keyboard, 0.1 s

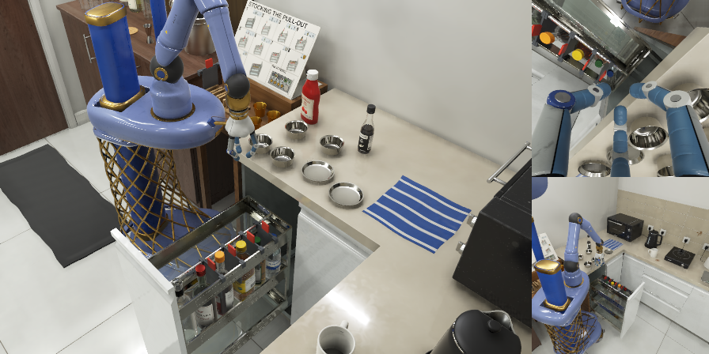R -75 929 1220, 2 100 0, 61 -2 79, 27, tips 0 -22 147, 18 11 146, -19 11 146. Base. Camera 1480, 0 65 76, 100 -1 0

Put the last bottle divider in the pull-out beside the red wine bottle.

> d3 r4 w23 q2
